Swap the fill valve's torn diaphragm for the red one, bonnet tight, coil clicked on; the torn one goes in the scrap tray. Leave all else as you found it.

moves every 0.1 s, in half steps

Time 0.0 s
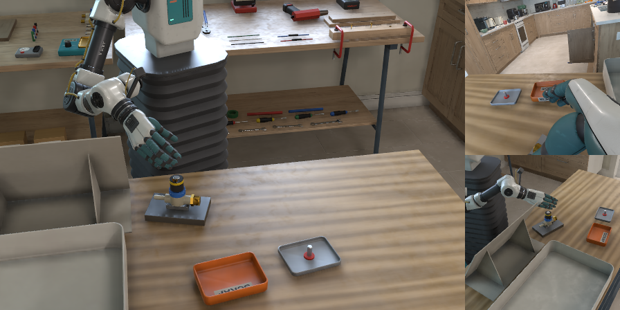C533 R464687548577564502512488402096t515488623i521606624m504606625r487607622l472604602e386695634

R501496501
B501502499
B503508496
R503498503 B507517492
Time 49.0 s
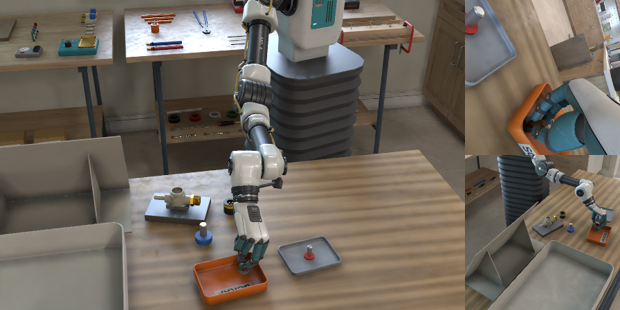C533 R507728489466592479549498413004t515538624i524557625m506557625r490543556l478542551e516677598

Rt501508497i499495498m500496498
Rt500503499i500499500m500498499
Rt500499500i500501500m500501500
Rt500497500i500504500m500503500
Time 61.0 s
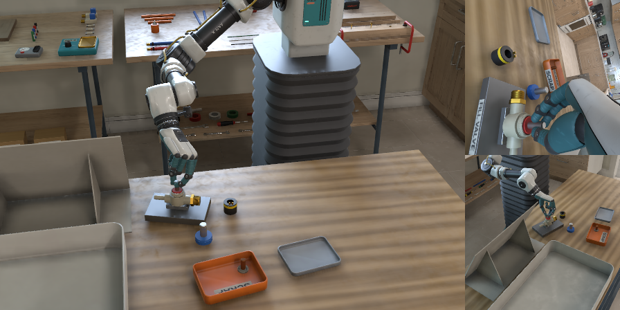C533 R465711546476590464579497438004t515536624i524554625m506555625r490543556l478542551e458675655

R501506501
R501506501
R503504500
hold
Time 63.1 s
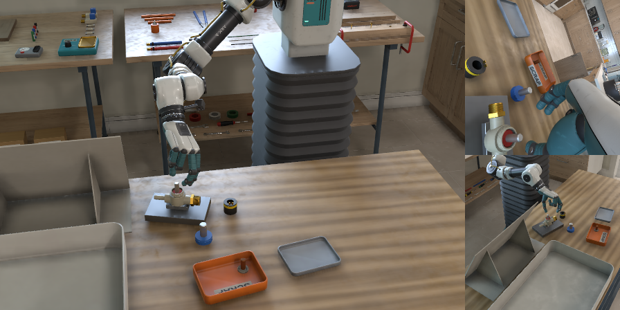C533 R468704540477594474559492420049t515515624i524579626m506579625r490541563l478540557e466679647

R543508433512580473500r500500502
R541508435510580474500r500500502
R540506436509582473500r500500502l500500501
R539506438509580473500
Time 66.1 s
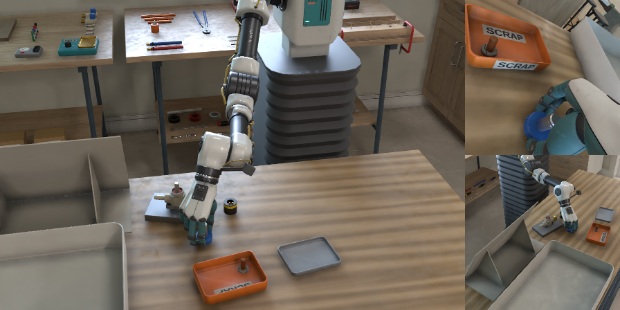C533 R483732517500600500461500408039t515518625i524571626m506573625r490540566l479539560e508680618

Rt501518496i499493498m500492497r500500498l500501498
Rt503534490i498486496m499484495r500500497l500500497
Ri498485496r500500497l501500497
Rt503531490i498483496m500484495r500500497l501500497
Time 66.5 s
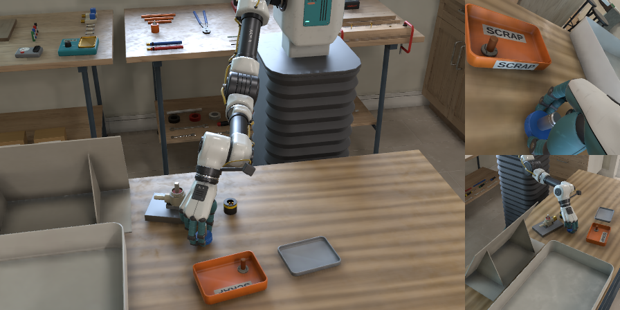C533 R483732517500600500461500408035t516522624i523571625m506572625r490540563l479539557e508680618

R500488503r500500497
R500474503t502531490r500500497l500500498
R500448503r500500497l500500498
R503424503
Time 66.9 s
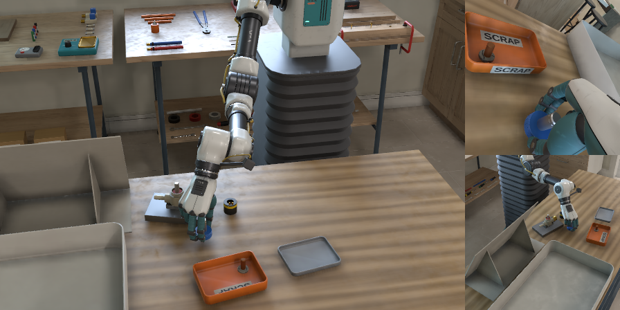C533 R482727517500600500461500408035t515522624i524571626m506572625r490540559l479539554e508680618

R502402504r500501497l500501498
R498388509
R488396522500496500500t504535487i498482494m499482493
R475416542500492500500t504539484i498480493m499480492r499501499l500501499
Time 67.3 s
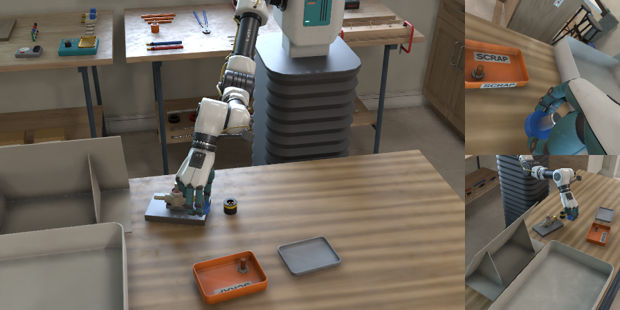C533 R481708519500600500463499407034t515522624i524571625m506572625r490541557l479540552e505679618

R459450568500488500500t505543482i497477492m499478491
R443476591500484500500t505542482r500501499l500501499
R439496599501482499500r500501499
R442502596501484499500
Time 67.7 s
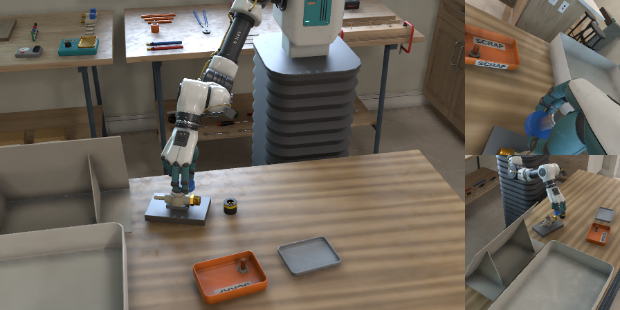C533 R471704535499600499472499404034t516522624i523571625m505571625r490542556l478542551e488685631

R455502578501486499500
R468500558500490500500
R482498535500494500500
hold
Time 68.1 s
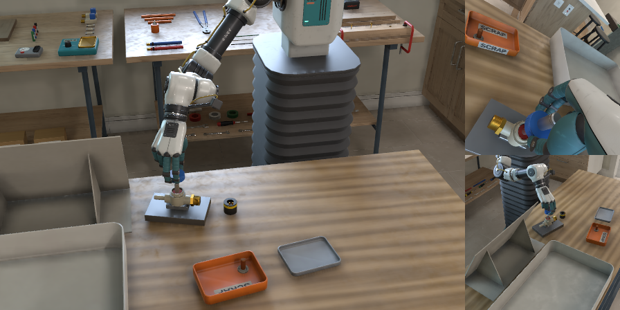C533 R465704545499600499478499402034t516522624i523571625m505571625r490542556l478542551e472683645

R499498504501498499500
hold
R501496501
R501498501
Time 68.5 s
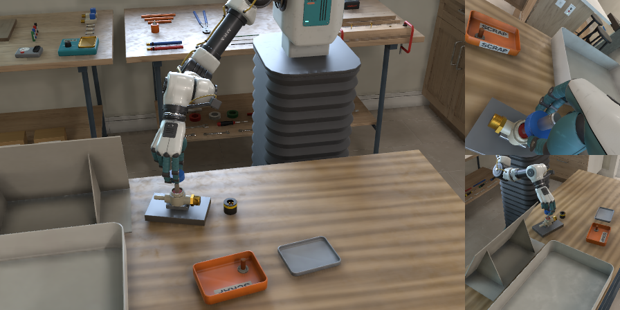C533 R465704545500600500479500402034t516522624i523571625m505571625r490542556l478542551e471683645

R501506501499500501500
R503518503499500504500t503542482r500501500
R503528503
R504526501499500504500
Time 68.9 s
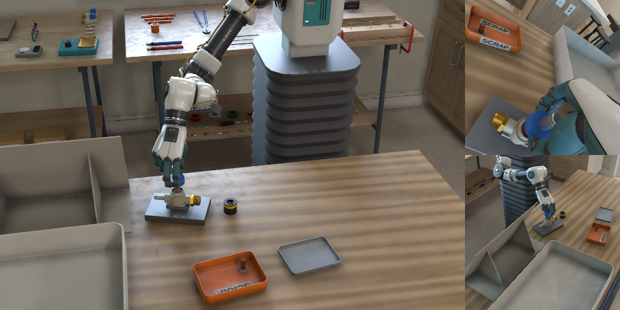C533 R465709545498600499479499402034t515522624i523571625m505571625r490543556l478542551e473684646

R501516501
hold
hold
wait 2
R503500503
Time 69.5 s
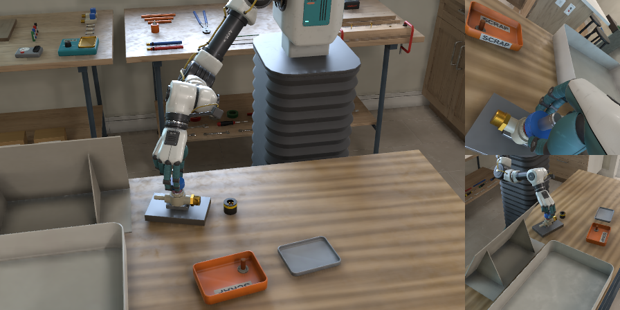C533 R465710545497600499479498402034t515522624i523571625m505571625r490543556l478542551e474686646

R504506501
R504510501
R503510500
R501508501
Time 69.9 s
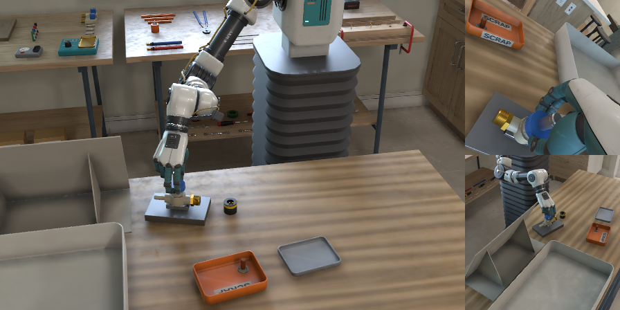C533 R465713545497600499479498402034t515522624i523571625m505571625r490543556l478542551e475686647

R501508501
R503508503
R503508503
R501504501
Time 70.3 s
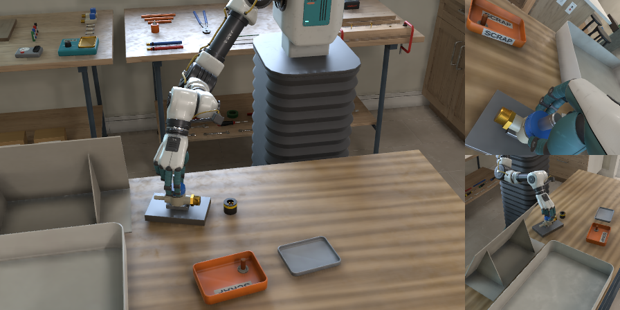C533 R465715545497600499479498402034t514522624i523571625m505571625r490543556l478542551e475687647

R501500501
hold
hold
R501502501500524500500
R501502501500550500500
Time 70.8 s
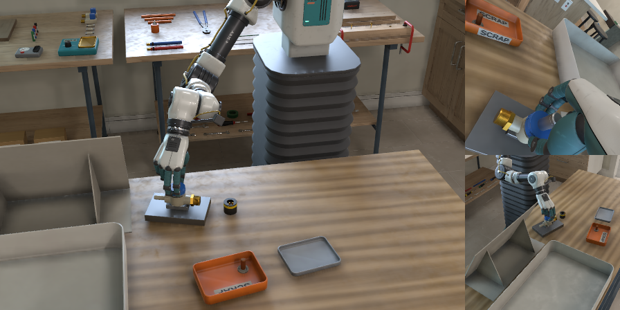C533 R465715545497600499470498405034t514522624i523571625m505572625r490543556l478542551e476688647

R501502501500578500500
R500502500501596499500
R500502500503606500500
R500502500501608501500
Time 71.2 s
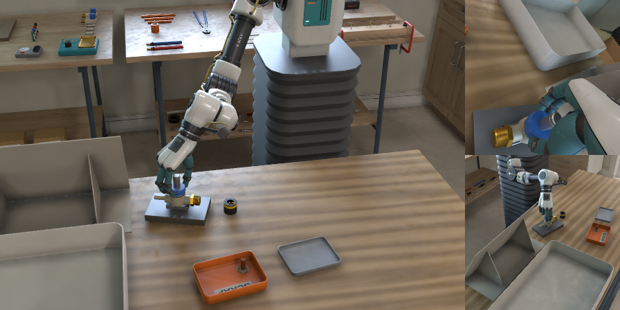C533 R465715544498600500421499439034t514522624i523571625m505571625r490543556l478542551e491691638

R500502500501608501500
R500502503501606501500
R500502503503594500500
R500502503501574501500
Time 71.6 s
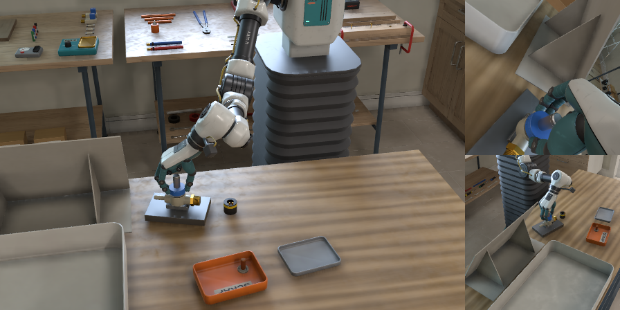C533 R464715544499600502400499499034t513522624i523570625m505571625r490543556l478542551e504684623

R502502504501544501500
R503502506500520500500
hold
hold
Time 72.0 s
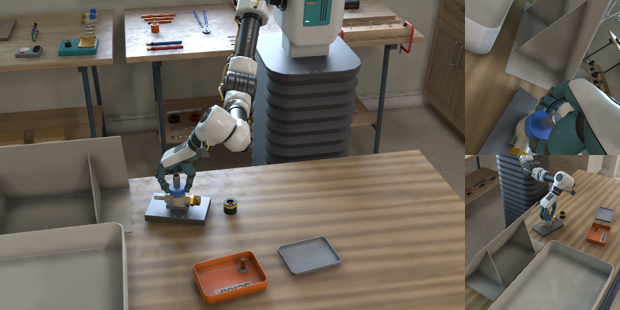C533 R464715544499600502401498513034t513522624i523570625m505572625r490543556l478542551e506680619

R503496503500500500500
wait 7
Rt506541484i498478494m501479492
Rt503521495i499489498m501490497
Rt500499500i499500500m499500500
R501496501t499498500i499502500m499502500
Rt499496500i500504500m499504500
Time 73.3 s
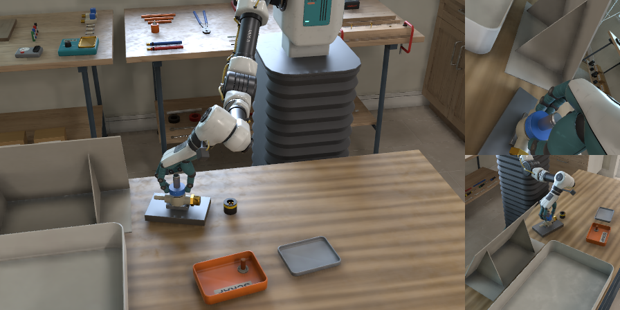C533 R464715544499600502401498513039t513520624i523573626m505574625r490543556l478542551e507680618

Rt500488500i500511500m500511500r500498502l500499502
Rt501482499i500521499m501520499r500498504l500499503
Rt502487500i500513500m501512500r500498507l501497504
Rm501504500l501499505
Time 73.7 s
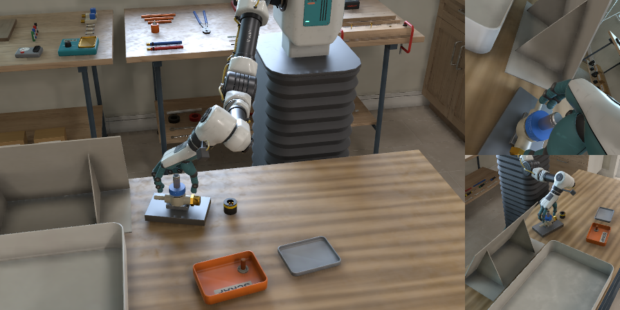C533 R464715544499600502401499513073t514504624i523591625m505591625r490541562l479539555e507680618

Rt501499500r500499504
Ri501499500m501499500r500500502l500500503
R500498503499478499500t500501500r500500502
R500500506497442497500l500500502
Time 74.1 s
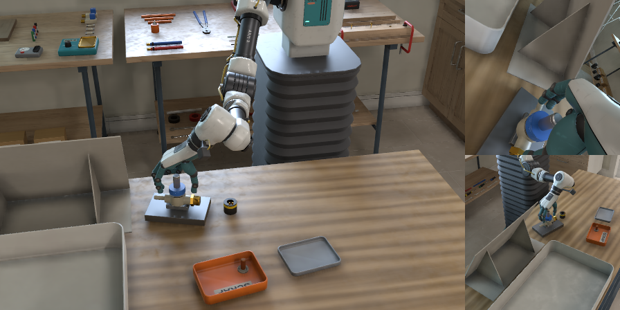C533 R464715544499600501400499505071t515504624i524590626m506590625r490540565l479539559e506681619

R498502509497410497500
R496498507497398497500
R492496503499394499500
R490494499499394499500
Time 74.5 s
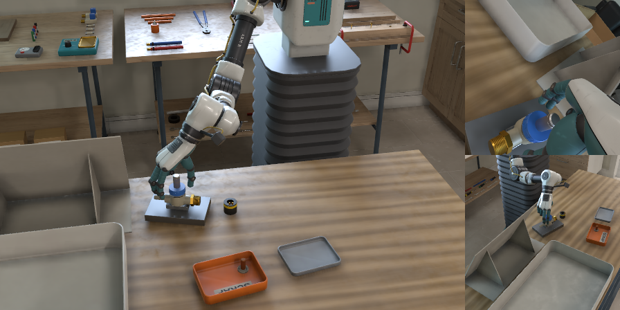C533 R463716545500600501419500442071t515504624i524590626m506590625r490540566l478539560e494690634

R490494493499394499500
R488492489499394499500
R488492483497396500500
R491492478497400500500
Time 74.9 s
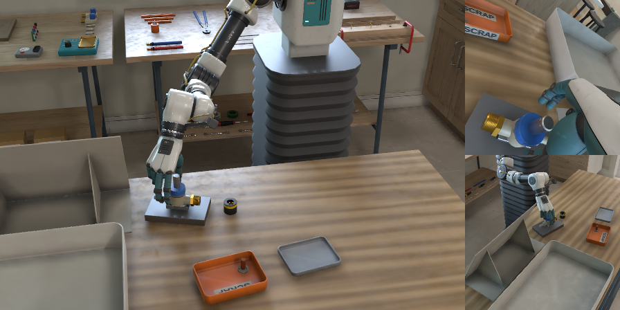C533 R461715542499600501475500403071t515504624i524590626m506590625r490540566l478539560e477687643

R490492469499416499500
R487492458499450499500
R491494456
R505496474499498499500
